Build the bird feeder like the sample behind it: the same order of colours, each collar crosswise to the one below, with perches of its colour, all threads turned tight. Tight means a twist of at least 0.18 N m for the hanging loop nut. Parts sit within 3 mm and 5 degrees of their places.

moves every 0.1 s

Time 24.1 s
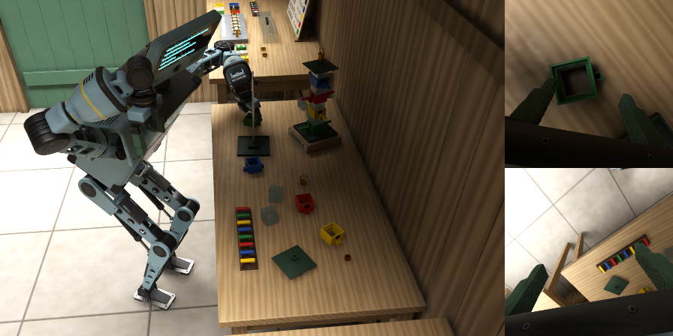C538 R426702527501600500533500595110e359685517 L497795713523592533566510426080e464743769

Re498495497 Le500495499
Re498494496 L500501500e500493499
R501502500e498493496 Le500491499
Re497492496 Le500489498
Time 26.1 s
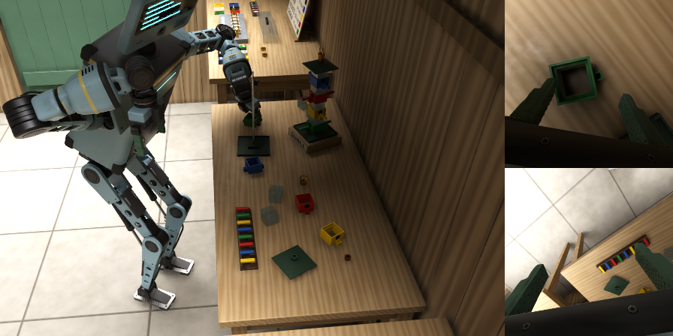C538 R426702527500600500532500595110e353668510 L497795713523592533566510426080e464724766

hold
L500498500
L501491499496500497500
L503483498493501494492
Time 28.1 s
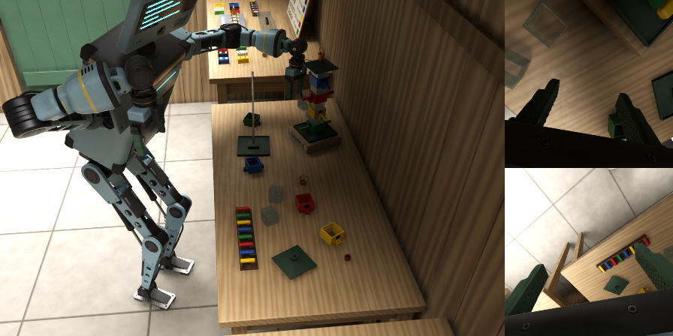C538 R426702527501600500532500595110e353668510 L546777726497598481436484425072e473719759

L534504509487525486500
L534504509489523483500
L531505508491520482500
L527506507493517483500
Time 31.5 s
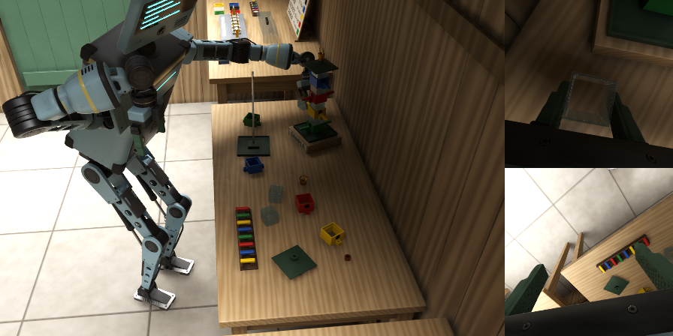C538 R426702527501600500532500595110e353668510 L567792729517589458407500463047e482729746

L494483498500503500500
L485492494500505500500
L474497489500506500500
L463499486500507500500
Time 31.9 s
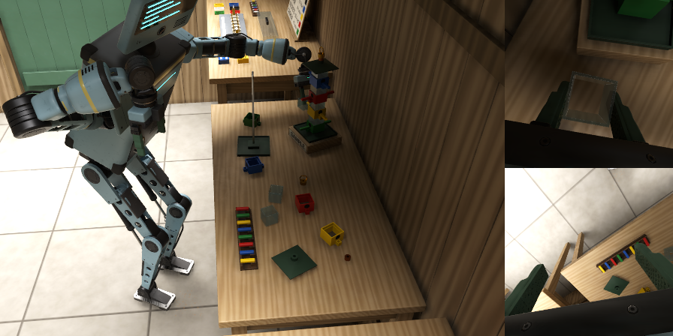C538 R426702527501600500532500595110e353668510 L560787726514589457405501469047e476727754

L455500483499509500500
L452500482499510500500
L453500482500510500500
L457502484500509501500
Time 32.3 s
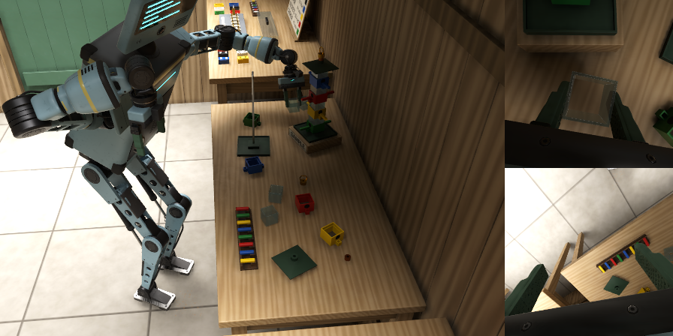C538 R426702527501600500532500595110e353668510 L540787719509589456402501483047e463722766

L462505486499507501500
L472511489499505500500
L482517493500504500500
L491521497
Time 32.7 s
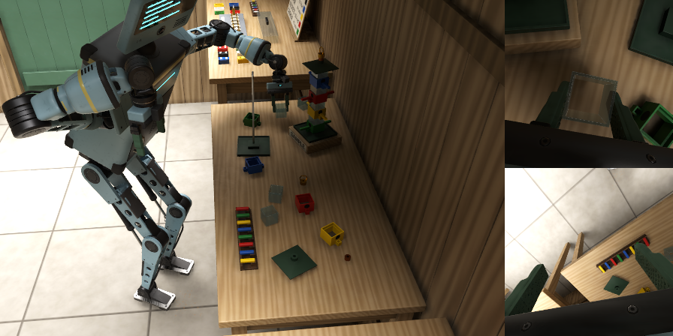C538 R426702527501600500532500595110e353668510 L527792714505589455400501491047e458720770

L496520499
L499512500
hold
hold
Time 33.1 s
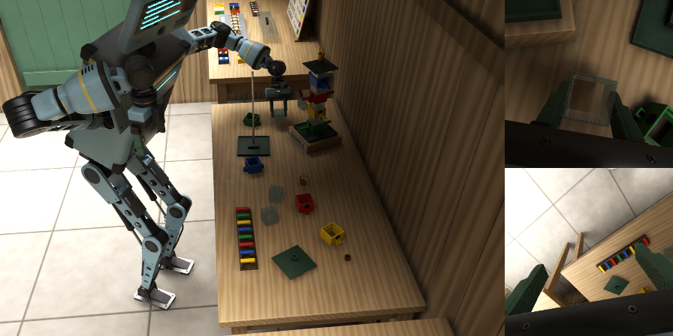C538 R426702527501600500532500595110e353668510 L526797714504589455400500492047e458721770

hold
L501505500
L501511500e505500497
L500512500e504502497
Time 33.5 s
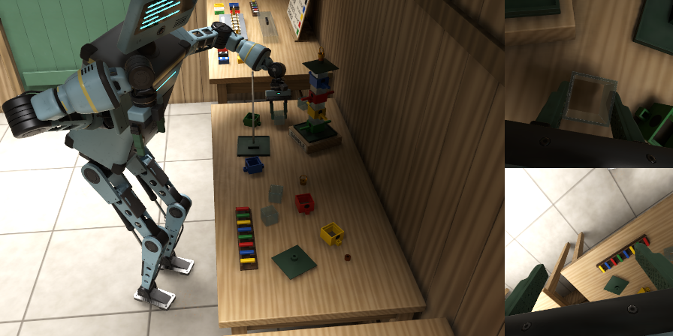C538 R426702527501600499532500595110e353668510 L526800714504589455400500492047e459722769

L500509500
L499509500
L500507500
L500504500
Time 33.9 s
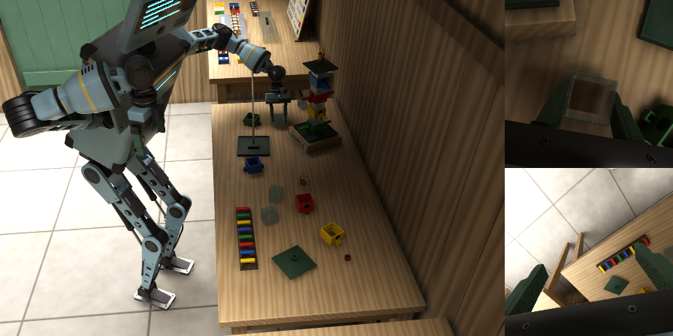C538 R426702527501600500532500595110e353667510 L526804714504589455400500492047e460723769

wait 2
L500502499
L500503499
L500503500
hold
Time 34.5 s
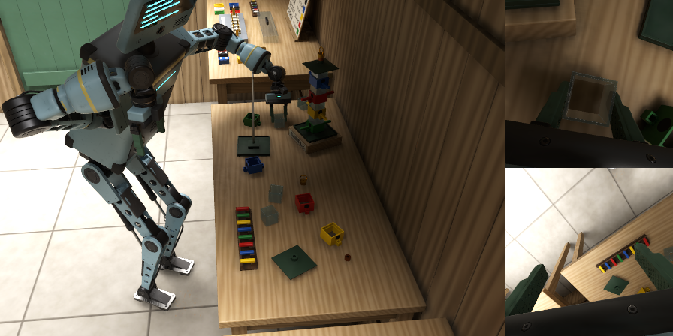C538 R426702527501600500532500595110e353667510 L526804714504589454400500492047e460724768

hold
R502504496502506499460 L500502500
R504508490504514498460 L500501500501500500525
R506513483506521497460
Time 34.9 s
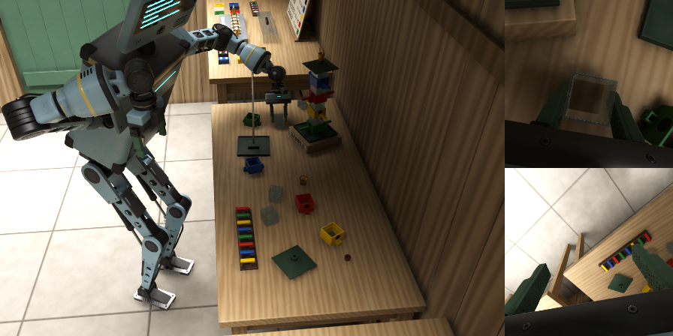C538 R426704525502600502542497591096e352670509 L526804714504589454400500492053e460724768

R508517479507527496460 L500499501
R509520476507530495460 L499491504
R510521476507531495460 L499481508
R511524477507531495500 L498472513500501500500
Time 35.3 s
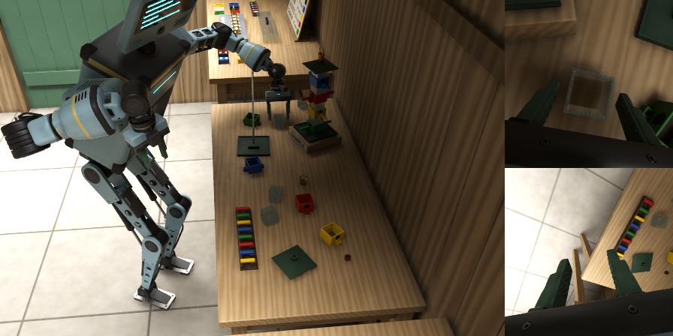C538 R430712515512599510576484563039e350682505 L526800715504589455400500492072e459721770

R512525479507530496500 L497467515500502500500
R512523483507526497500 L493472510500504500500
R510520487506521498500 L490478503500507500500
R510519489506519499500e500515498 L489480499500508500500
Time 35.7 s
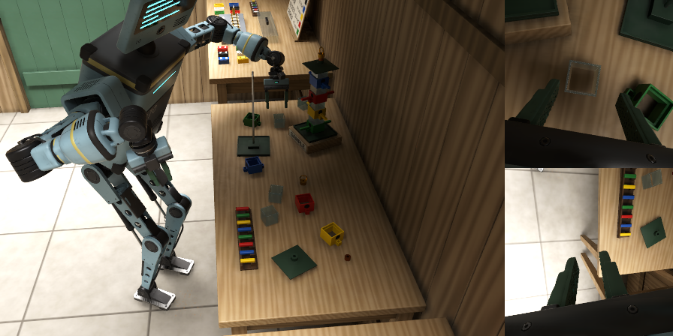C538 R435722507522597514593475527027e351698501 L523788720501589455400500498072e455715773

R513523488507522499500e494498502 L481476494500513500500
R517529487509528499500 L471470488500521500500
R521533488510530499500 L466465484501525500500
R523538490511530500500 L464466482501527500500
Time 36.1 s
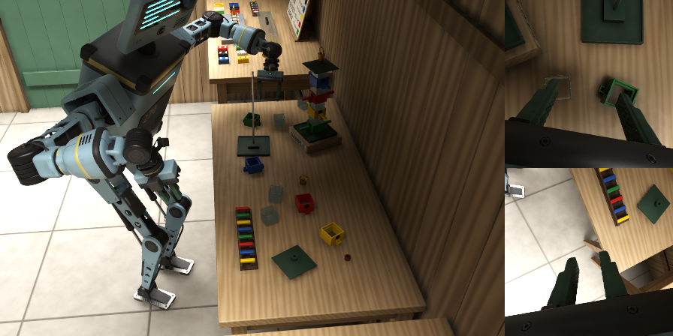C538 R442735502530594516595473485027e351699501 L512775715489590457403501526072e451710775

R526539494511530500500 L465466482501527500500
R528539497511529501500 L465466484501526500500
R530539500511528501500 L471472487500521501500
R532539504510528502500 L479479490500516501500
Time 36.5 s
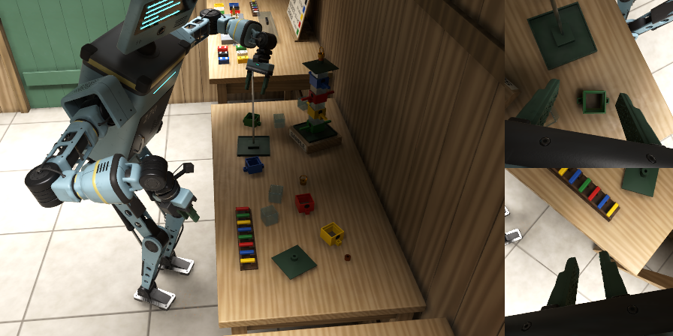C538 R454753500536591518579480442027e359718499 L497761708475590465419501559072e450708775

R534538508509527502500 L488488494500510500500
R535538511509526502500
R536537514508526502500 L499500500
R537535515507525502500
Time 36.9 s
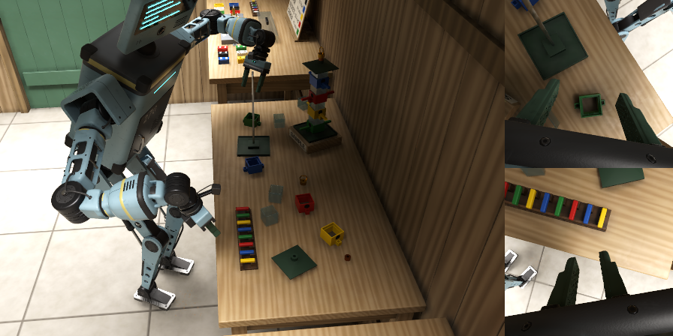C538 R469770505540590515549493413027e372735502 L494758707472590467425501566072e451708775

R538532516506525501500
R538530516504525501500
R532529513502521500500
R522529509502515500500
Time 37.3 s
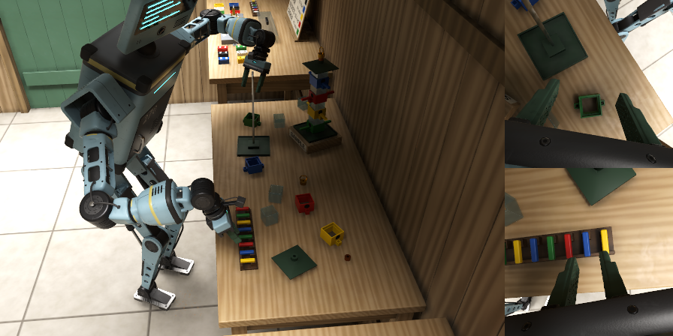C538 R485783511543590507516499401027e386747508 L494758707472590467425501566072e451708775

R512527505501508500500 L500500500
R504524502
R500516500
R499507500
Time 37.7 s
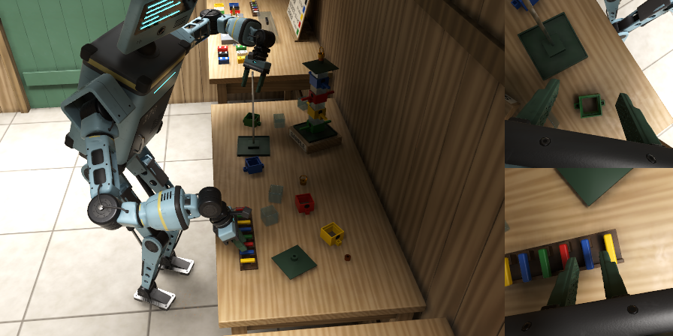C538 R488794513543590504509500400027e388752511 L494758707472590467425501566072e451708775

R500501499
R500500500500501500500
hold
hold
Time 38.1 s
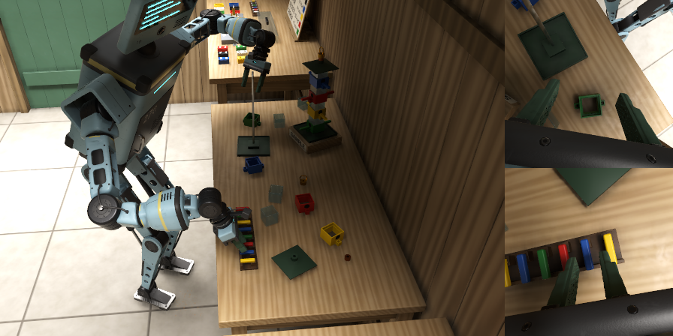C538 R488794513544590504508500400027e388752511 L494758707472590467425501566072e451708775

R500507501500499500500
R500515503
R502519503
R504517501
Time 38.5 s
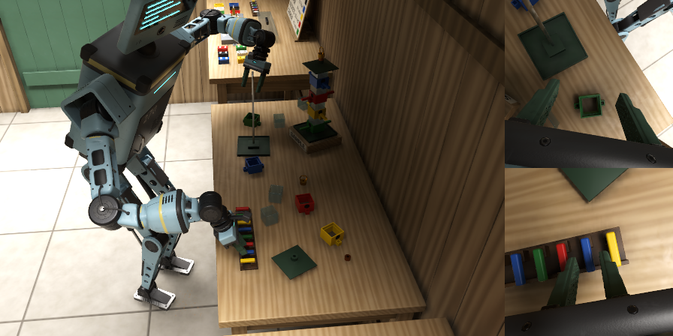C538 R489799513543590504509500400027e388754512 L494758707472590467425501566072e451708775

R503513501
R502508501
hold
hold
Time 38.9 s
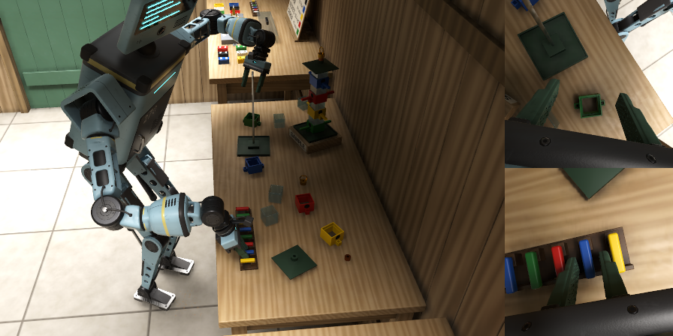C538 R490803514543590504509500400027e389755513 L494758707472590467425501566072e451708775

R500500500500500499473
hold
hold
hold
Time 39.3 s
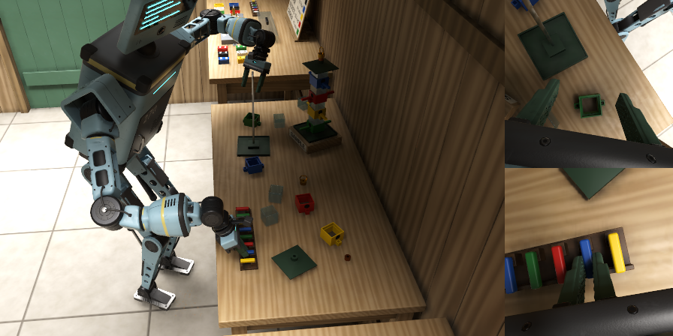C538 R490803514544590504509500400011e388756513 L494758707472590467425501566072e451708775

R500498500
R500491500
R500482500
R500474502
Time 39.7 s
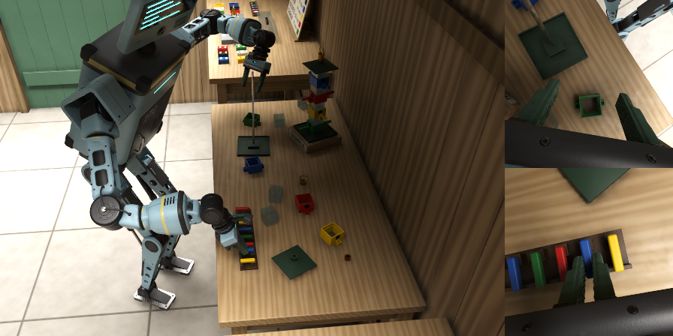C538 R490799514544590504509500400011e389754512 L494758707472590467425501566072e451708775

R501471506500499501500
R502475515
R504482525501499502500
R507485537502499503500
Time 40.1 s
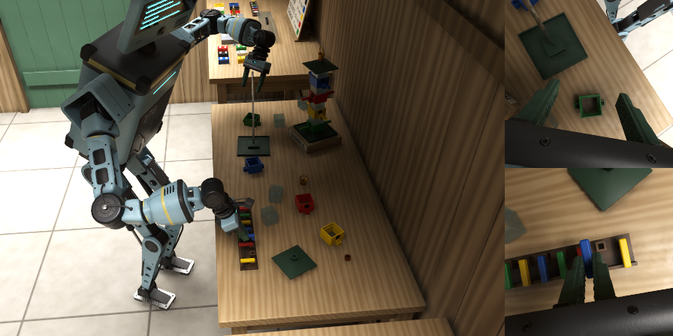C538 R491788520543590505510501401011e392752512 L494758707472590467425501566072e451708775

R508485545503498503500
R508485549503498503500
R507486549502498503500
R506487549502498502500
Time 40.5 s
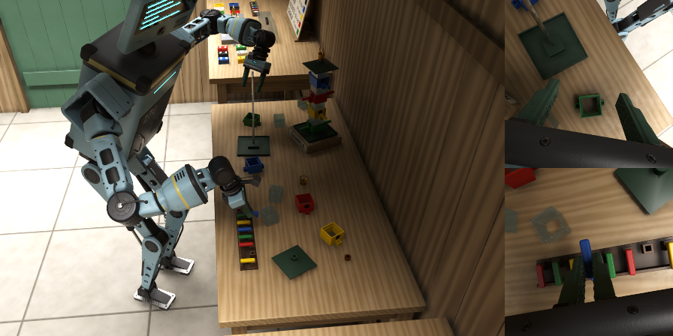C538 R495782541539592510513505401011e402753516 L494758707472590467425501566072e451708775

R505487550502498502500
R503488550501498502500
R502489551501497502500
R500490551501497501500e524506523
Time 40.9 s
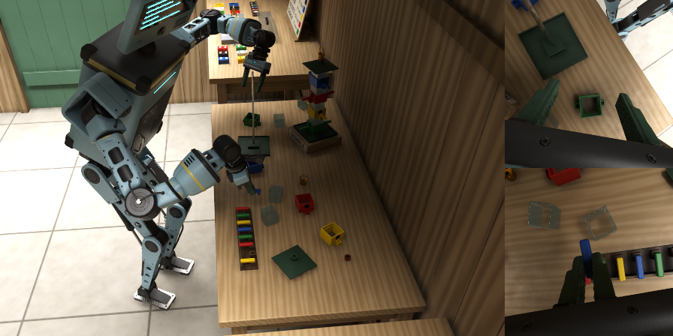C538 R496776563536592513516508402011e413755524 L494758707472590467425501566072e451708775

R499491550500498501500
R497494551500498501500
R495497551500497500500
R493499551499497499500e519498518
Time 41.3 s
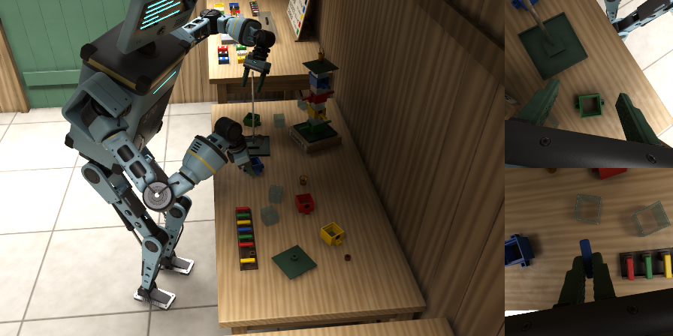C538 R495774586535593514519508402011e423757535 L494758707472590467425501566072e451708775

R491502550499498499500e519495517
R489506549499497499500e517494516
R488509548499497498500e515498520
R486512547499497498500e514499520
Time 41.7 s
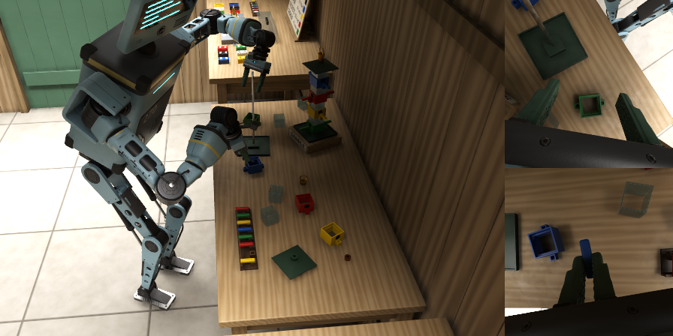C538 R491776608536592514523505403011e431755542 L494758707472590467425501566072e451708775

R483515546498497497500e512500520
R482517544498498496500e509503522
R482519541499498496500e510500520
R485520533499498497500e507502517
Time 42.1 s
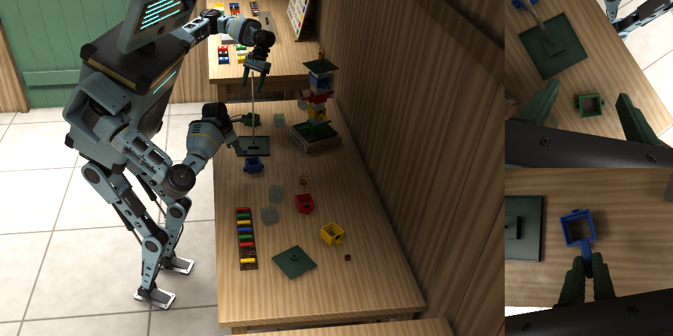C538 R483783628541591513527501404011e436756551 L494758707472590467425501566072e451708775

R489519524499498498500e501506515
R493520514
R497519506
R499511502
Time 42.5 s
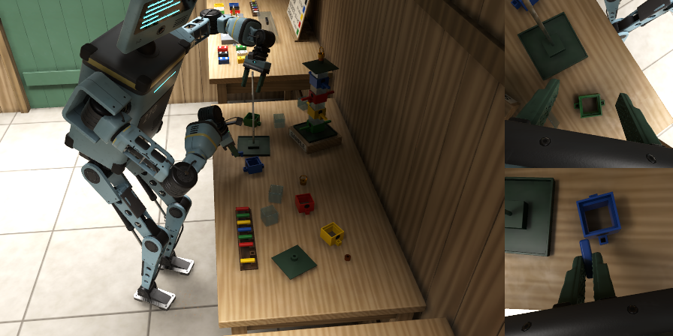C538 R480792635542590513529500404011e435759556 L494758707472590467425501566072e451708775

hold
R500500500
hold
R501501498
R504505492
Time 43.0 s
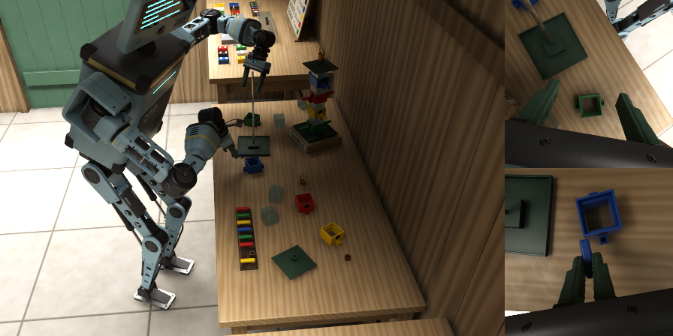C538 R480793635542590513529500404011e435759556 L494758707472590467425501566072e451708775

R507510486500499500500
R507514486
R506515490
R504513495
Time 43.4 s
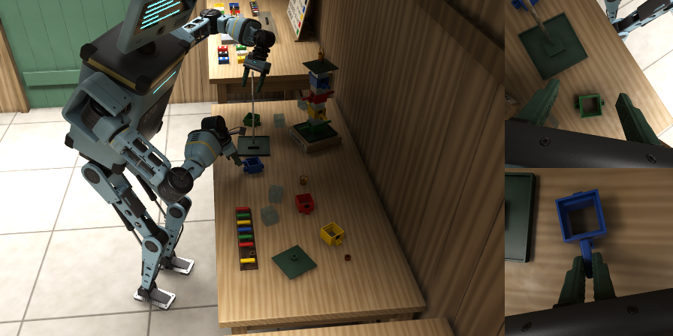C538 R483799629542590513530500405011e432760551 L494758707472590467425501566072e451708775

R502510499
R500508500
R500508500
R500509500
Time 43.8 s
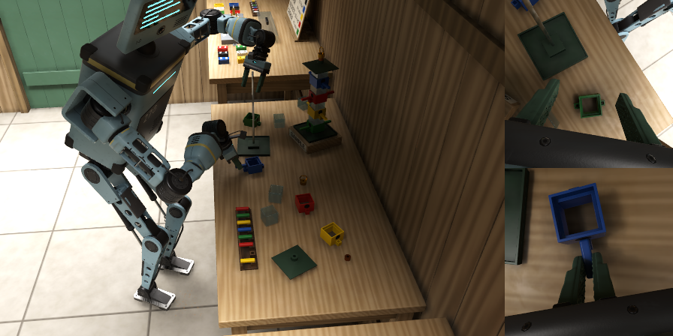C538 R483803629542590513530500405011e431761551 L494758707472590467425501566072e451708775

R500509500
R500506500
hold
R500502500
hold
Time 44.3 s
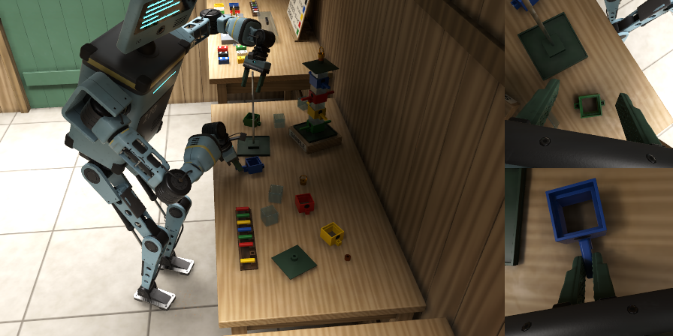C538 R483805629542590513530500405011e430762551 L494758707472590467425501566072e451708775

R500502500500500500516 L500500501500499500500
L497500506500495500500
R499499500 L494500512500489500500
R496491499 L490500519500482500500e467478511
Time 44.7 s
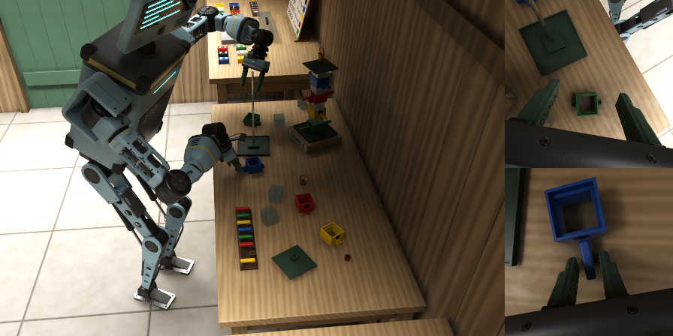C538 R483805629542590513530500405027e430762551 L493758710475590465419501559072e446704777

R493482497 L486500525500476501500
R488472493500499500500 L485499528500474500500
R483465487500497500500 L486500529500474500500
R481464477500495501500 L486500529500474500500
